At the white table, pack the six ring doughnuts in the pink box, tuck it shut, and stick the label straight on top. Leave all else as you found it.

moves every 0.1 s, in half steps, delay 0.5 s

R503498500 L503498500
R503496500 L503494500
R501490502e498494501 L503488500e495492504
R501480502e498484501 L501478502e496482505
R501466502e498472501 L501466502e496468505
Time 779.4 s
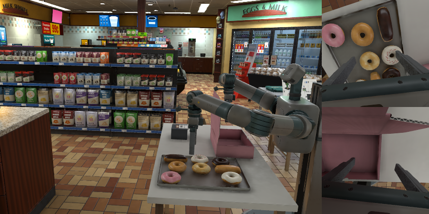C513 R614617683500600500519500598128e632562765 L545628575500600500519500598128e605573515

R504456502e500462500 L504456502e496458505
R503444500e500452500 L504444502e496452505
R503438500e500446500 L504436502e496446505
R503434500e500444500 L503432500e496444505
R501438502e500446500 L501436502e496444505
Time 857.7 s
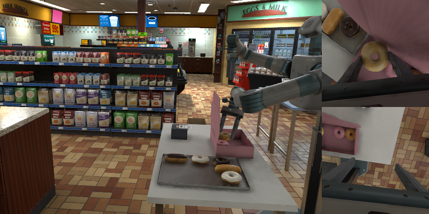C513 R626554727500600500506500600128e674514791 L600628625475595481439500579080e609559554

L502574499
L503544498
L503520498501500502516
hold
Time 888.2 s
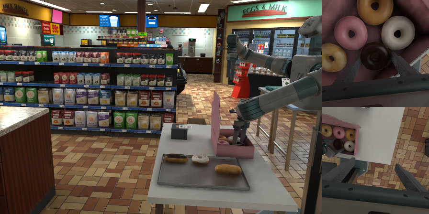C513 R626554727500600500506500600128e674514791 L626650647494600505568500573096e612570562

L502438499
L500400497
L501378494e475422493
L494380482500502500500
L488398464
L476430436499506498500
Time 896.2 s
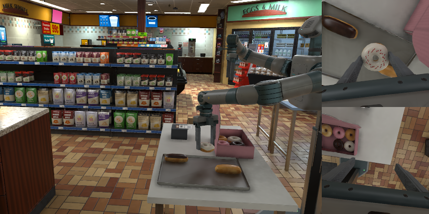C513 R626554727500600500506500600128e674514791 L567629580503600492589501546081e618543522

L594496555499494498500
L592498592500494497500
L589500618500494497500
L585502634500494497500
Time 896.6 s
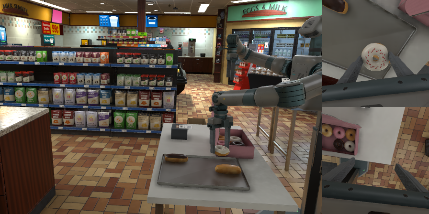C513 R626553726500600500506500600128e674514791 L583627566503600493587501549081e630541505

L584504639500494500500
L581502641500494500500e432520604
L583502640502494499500
L581502639502494499500
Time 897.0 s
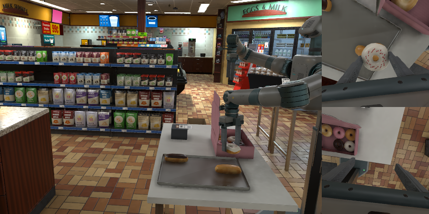C513 R626554726500600500506500600128e674514791 L597626578504600492586500552081e629542507

L579502633502494499500
L567502612
L552500585502496499500
L532498551
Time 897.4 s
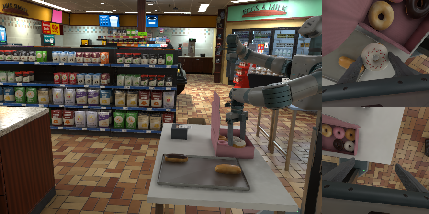C513 R626554727500600500506500600128e674514791 L611627600504600492584501555081e618546523

L518498524
hold
hold
hold
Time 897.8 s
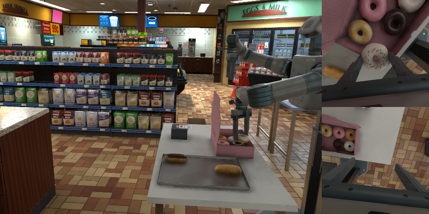C513 R626554727500600500506500600128e674514791 L622628620505600492582501557081e611550541

hold
hold
hold
hold
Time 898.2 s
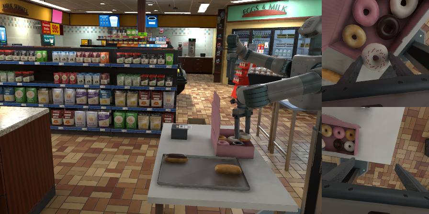C513 R626554727500600500506500600128e674514791 L624628623505600493582500558081e610551544

hold
hold
hold
hold
hold
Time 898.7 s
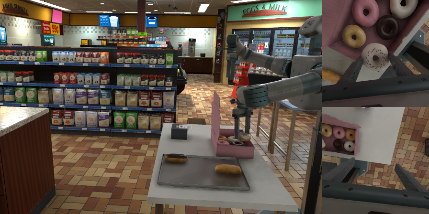C513 R626554727500600500506500600128e674514791 L624628623505600493582500558081e610551544

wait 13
L502504499
L500530497
L500562497
L499590496
L500604497e513558508
L500594497
L502574499
L502544499
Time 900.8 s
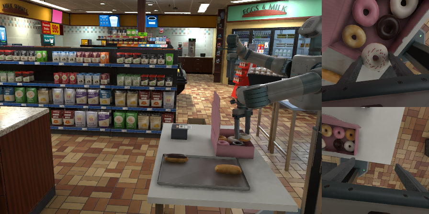C513 R626554727500600500506500600128e674514791 L624630623505600493582500558081e610554544

L503522498501500502515
L502506499
hold
hold
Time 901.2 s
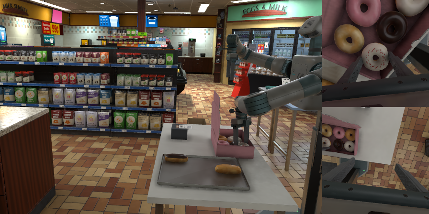C513 R626554727500600500506500600128e674514791 L624646623506600493582500558081e612562545

hold
hold
L502472499
L502444499
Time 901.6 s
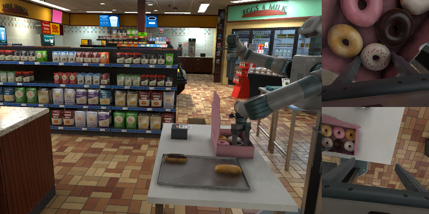C513 R626554727500600500506500600128e674514791 L624651623505600493582500558096e613564545

L502408499
L503390498
L503394498
L502412496
L502446496
hold
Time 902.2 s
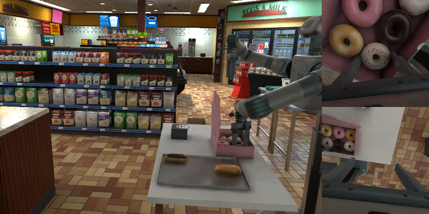C513 R626554727500600500506500600128e674514791 L624646623505600494582500558096e612560545

L502490499
hold
hold
hold
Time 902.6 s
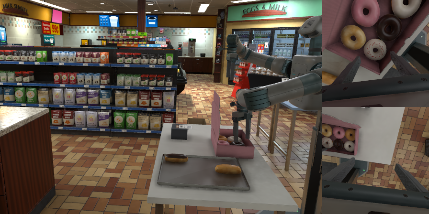C513 R626554727500600500506500600128e674514791 L624629623505600494582500558096e610552544

B496500500
B486499499
B471498498
B457497497
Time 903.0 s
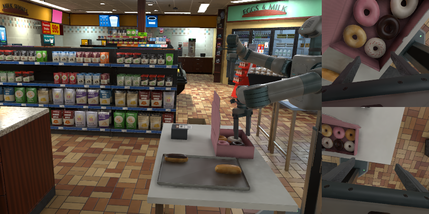C513 R626554727500600500506500600128e674514791 L624627623505600493582500558096e610551544

B446496497
B440495496
B438495496
B442496496
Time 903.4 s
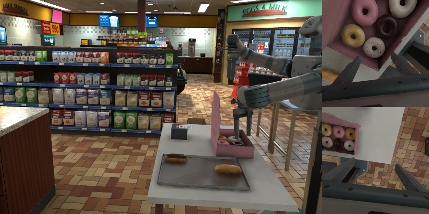C513 R630554727501600500506500600128e680514791 L628628623506600493582499558096e615551544

B450497497
B462498498
B475498498
hold
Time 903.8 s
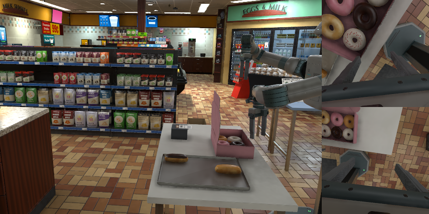C513 R658553728500600500508500600128e706514792 L654627625505600493582500557096e638551546

hold
hold
hold
hold
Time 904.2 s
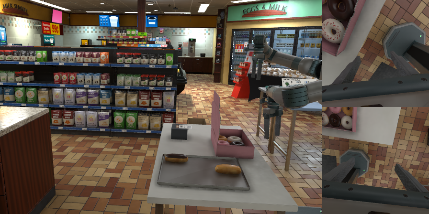C513 R675553729500600500508500600128e724514792 L671627625504600493583500556096e655551546

hold
hold
hold
hold
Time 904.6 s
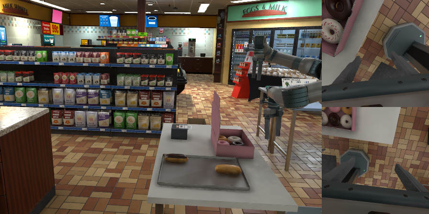C513 R674554729501600500508500600128e724514792 L669628626505600493583499556096e655551547

L500500497
hold
hold
hold
